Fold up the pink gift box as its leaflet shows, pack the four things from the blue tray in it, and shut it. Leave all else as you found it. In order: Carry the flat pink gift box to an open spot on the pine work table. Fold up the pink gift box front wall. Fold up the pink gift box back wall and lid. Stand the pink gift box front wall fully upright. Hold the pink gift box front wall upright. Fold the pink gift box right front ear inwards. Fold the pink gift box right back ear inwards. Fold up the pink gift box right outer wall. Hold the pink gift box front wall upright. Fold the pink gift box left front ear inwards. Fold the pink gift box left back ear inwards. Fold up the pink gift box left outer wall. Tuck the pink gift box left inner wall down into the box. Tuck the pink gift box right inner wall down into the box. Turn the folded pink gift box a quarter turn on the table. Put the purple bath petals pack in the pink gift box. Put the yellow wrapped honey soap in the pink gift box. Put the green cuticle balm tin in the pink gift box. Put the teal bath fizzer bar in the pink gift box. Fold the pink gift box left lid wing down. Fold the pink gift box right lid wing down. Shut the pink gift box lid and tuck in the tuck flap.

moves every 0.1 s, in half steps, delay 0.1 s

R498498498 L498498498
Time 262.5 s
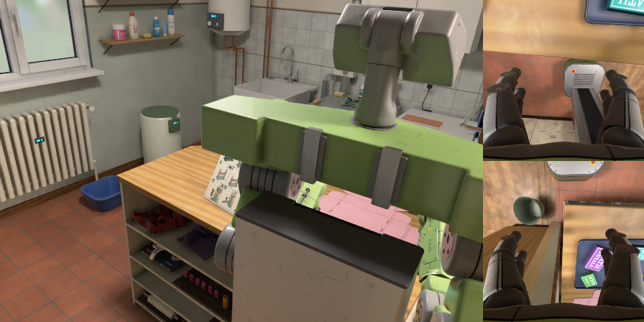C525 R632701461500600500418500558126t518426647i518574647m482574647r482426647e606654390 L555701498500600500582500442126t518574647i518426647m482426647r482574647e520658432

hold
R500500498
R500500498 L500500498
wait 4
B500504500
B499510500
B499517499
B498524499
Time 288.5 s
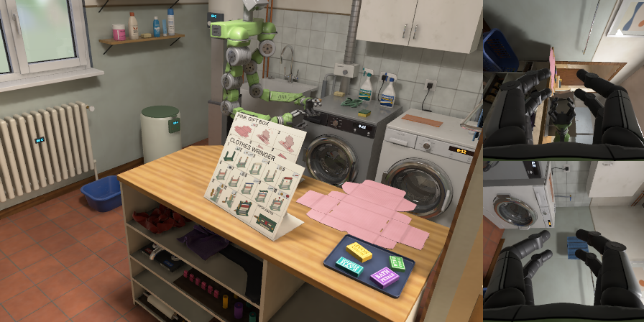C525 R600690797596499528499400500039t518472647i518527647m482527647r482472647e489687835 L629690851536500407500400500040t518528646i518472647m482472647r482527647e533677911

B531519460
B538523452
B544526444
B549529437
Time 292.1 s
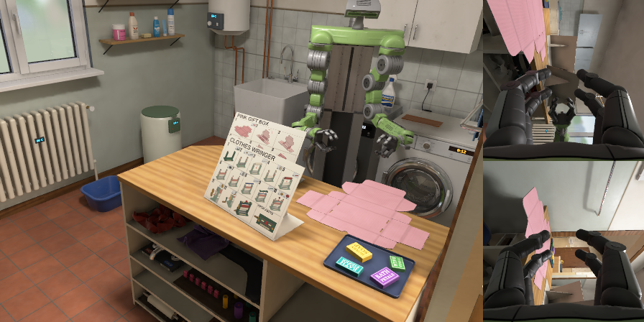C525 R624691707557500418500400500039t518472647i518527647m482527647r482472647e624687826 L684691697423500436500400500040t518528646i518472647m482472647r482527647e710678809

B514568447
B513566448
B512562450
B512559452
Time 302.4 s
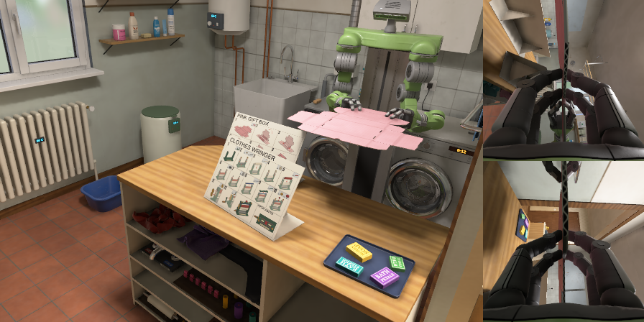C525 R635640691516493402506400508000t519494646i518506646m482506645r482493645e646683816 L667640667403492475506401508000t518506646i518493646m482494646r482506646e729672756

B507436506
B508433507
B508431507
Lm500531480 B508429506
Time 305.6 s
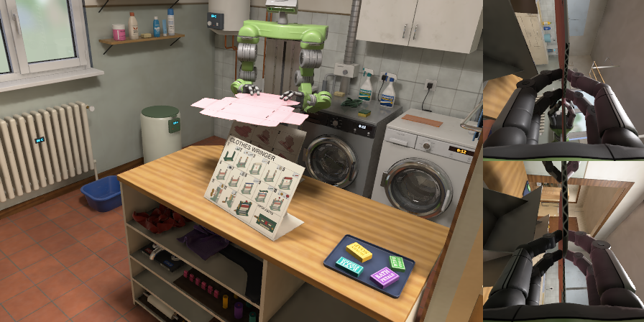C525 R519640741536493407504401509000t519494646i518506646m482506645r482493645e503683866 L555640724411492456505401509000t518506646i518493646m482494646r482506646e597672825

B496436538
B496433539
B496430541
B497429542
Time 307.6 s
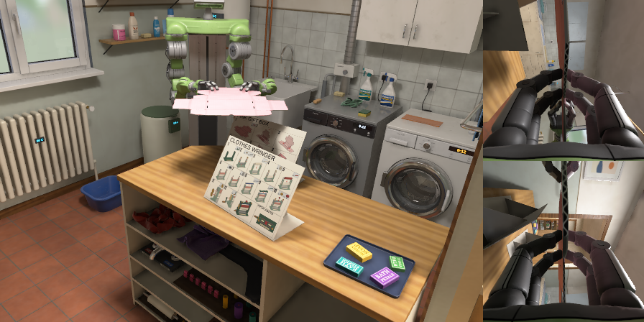C525 R466640757575493434499400510000t519494646i518506646m482506645r482493645e399683862 L506640759440492420500401510000t518506646i518493646m482494646r482506646e501672868

B500495503
B501490506
B502482512
B503473518
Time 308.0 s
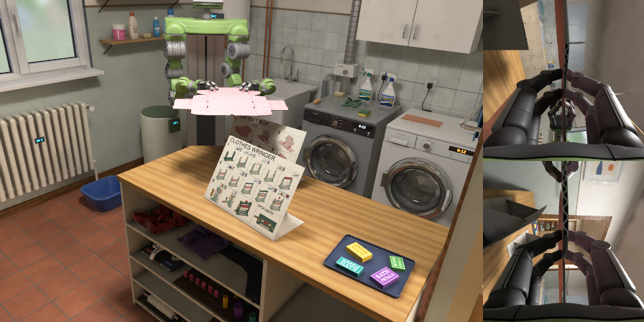C525 R466640757576493435500401510000t519494646i518506646m482506645r482493645e395683860 L506640759442491419500401510000t518506646i518493646m482494646r482506646e498672868

B504464523
B505457527
B505451532
B506446536
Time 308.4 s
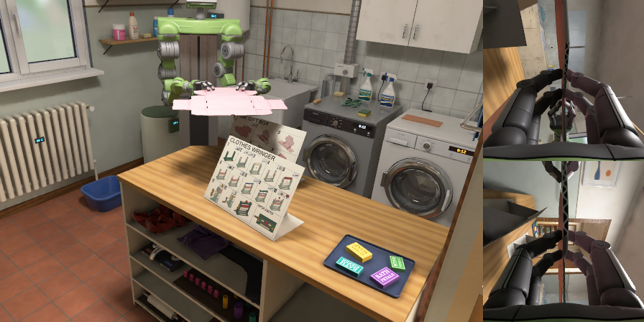C525 R459640754580493440498401510000t519494646i518506646m482506645r482493645e381683852 L499640759447492415499401510000t518506646i518493646m482494646r482506646e482672867

B507441539
B508437541
B509434544
B509432545
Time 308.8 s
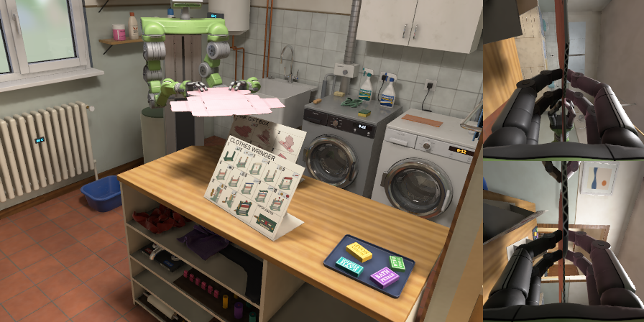C525 R450640750586493450498401510000t519494646i518506646m482506645r482493645e360683837 L489640760457492410498401510000t518506646i518493646m482494646r482506646e459672864

B509431545
B508432544
B509433544
B508437542
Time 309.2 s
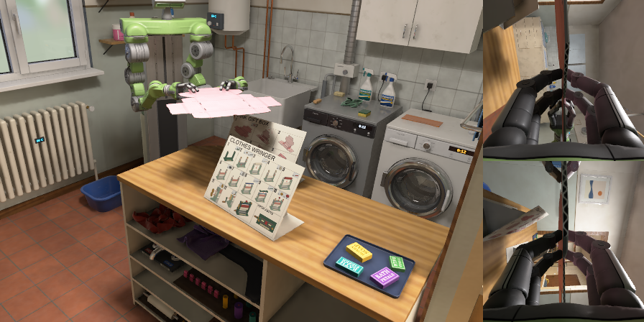C525 R439640743592493461496401509000t519494646i518506646m482506645r482493645e340683818 L477640757469492405496401510000t518506646i518493646m482494646r482506646e434672858

B508440540
B507445537
B506450533
B505457528
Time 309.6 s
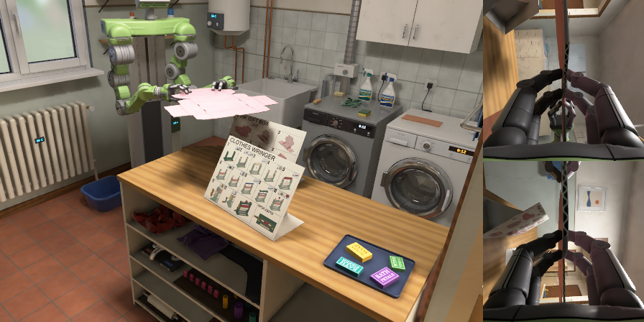C525 R433640736595493471495401509000t519494646i518506646m482506645r482493645e328683804 L468640755479492403495401509000t518506646i518493646m482494646r482506646e419672852

B504464524
B503471519
B502479514
B501488507
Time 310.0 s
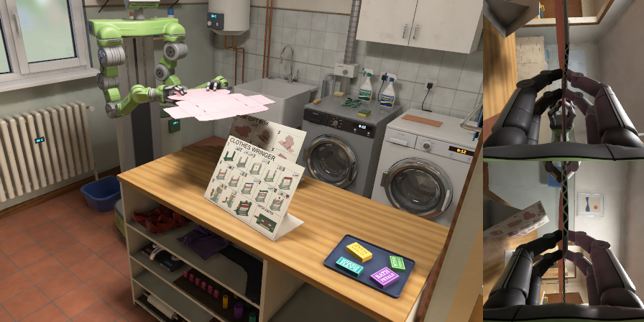C525 R428640731597493478494400508000t519494646i518506646m482506645r482493645e319683792 L462640752486492401495401509000t518506646i518493646m482494646r482506646e406672846

B500495503
B497494502
B495486506
B492476509
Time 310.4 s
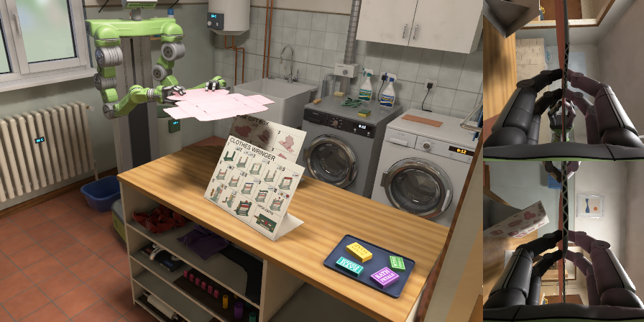C525 R427640731598493479495400508000t519494646i518506646m482506645r482493645e316683789 L461640752488492401495401509000t518506646i518493646m482494646r482506646e403672844

B489467513
Lm500530481r500467478 B486459515
B484452518
B482446520
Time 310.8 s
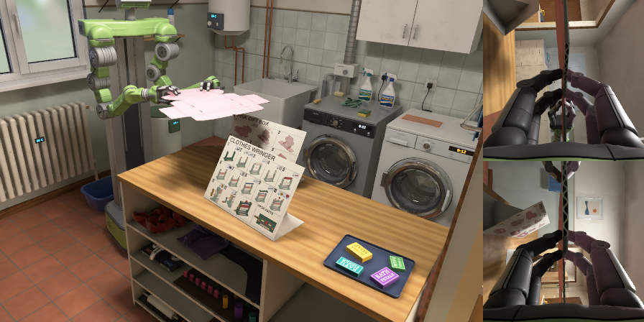C525 R416640729598493483494400508000t519494646i518506646m482506645r482493645e301683781 L449640752492492401494401509000t518506646i518493646m482494646r482506646e384672841

B481441523
L502500502 B480437524
B479434525
B478433525
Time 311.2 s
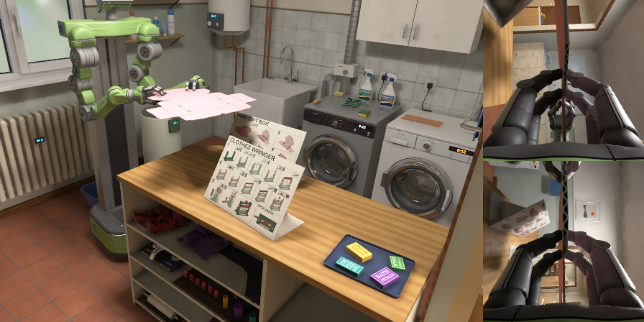C525 R401640725599493489494401508000t519494646i518506646m482506645r482493645e285683772 L433640750498492400494401508000t518506646i518493646m482494646r482506646e365672836

B478432526
B478432526
B479434525
Rt499522486i501468478m501470480r501530481 B480437524
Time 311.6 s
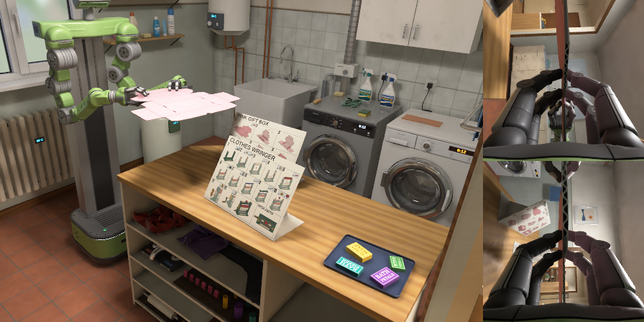C525 R380640719600493496493401507000t519494646i518506646m482506645r482493645e262683757 L410640746505492400493401508000t518506646i518493646m482494646r482506646e337672827

B481442522
B482447520
B484454518
B487461515
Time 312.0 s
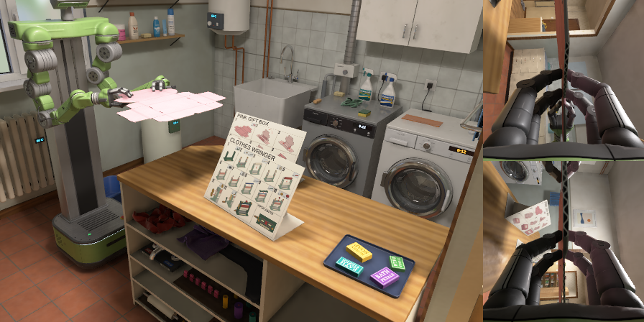C525 R363640712600493503492401507000t518494645i518506646m482506645r482493645e242683743 L391640741512492401493401507000t518506646i518493646m482494646r482506646e313672817

B490469512
B492477509
B495486506
hold
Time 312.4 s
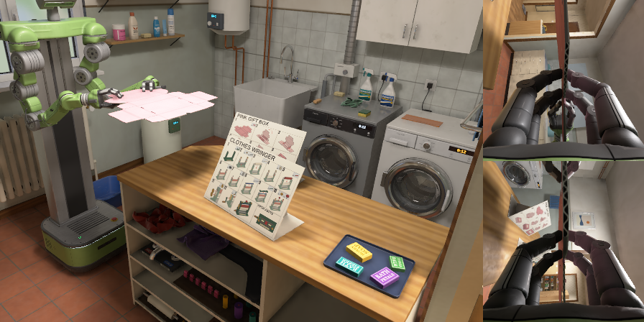C525 R353640708600493507492401506000t518494645i518506646m482506645r482493645e232683734 L380640738515492401492401507000t518506646i518493646m482494646r482506646e300672811

hold
R503504505 L503504505 B500500500
R500520502 L497522503
R490542498 L490542500
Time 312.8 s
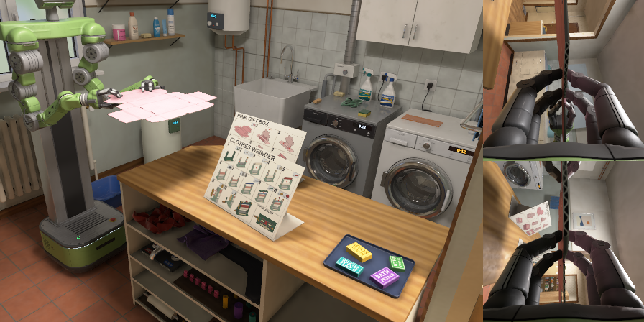C525 R354641708600493507492401507000t518494645i518506646m482506645r482493645e231683733 L380640738516492402493401507000t518506646i518493646m482494646r482506646e299672810

R486564497500498500500 L486562499500498500500
R486576497 L486576499
R488584499500498500500 L487584501
R490584500 L491584504500498500500
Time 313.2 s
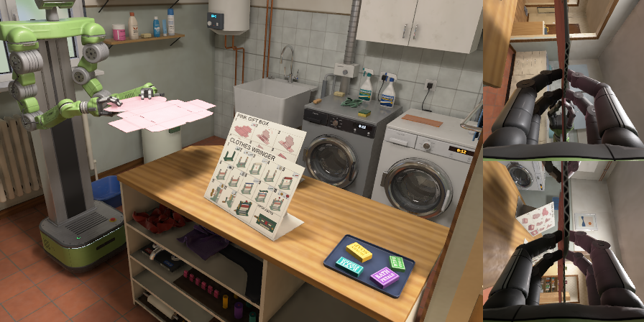C525 R352652707599493508493400506000t518494645i518506646m482506645r482493645e226684736 L378653738517492402493400507000t518506645i518493646m482494646r482506646e294674811

R492584500500498500500 L491584504
R490584500 L489584502502498498500
R488586499500498502500 L487584501
R488584497 L487584501500498500500
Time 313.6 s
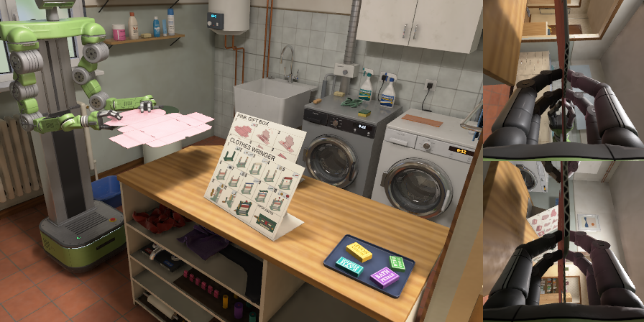C525 R350670707599493509493400506000t518494645i518506646m482506645r482493645e221686739 L376671738518492402493400506000t518506645i518493646m482494646r482506646e289677812

R488584497500498500500 L489584504500498500500
R490582500500498500500 L489582504
R492580500 L493578503502498500500
R492578500500498502500t500521487 L495578503
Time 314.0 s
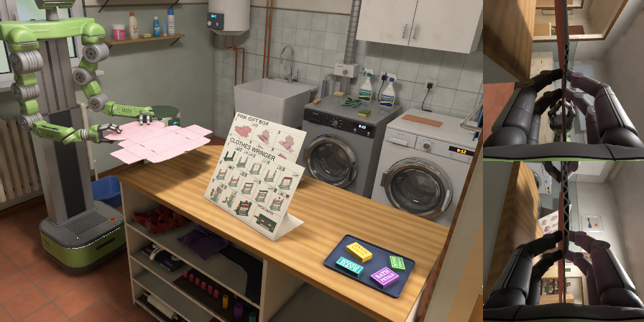C525 R348690707599494510493400505000t518494645i518506646m482506645r482493645e220687740 L374690738519493402494400506000t518506645i518493646m482494646r482506646e288680812

R494576499 L496576501
R496574499502500502500 L498572502502500500500
R496572499 L500570502
R498568502 L500568502502500500500
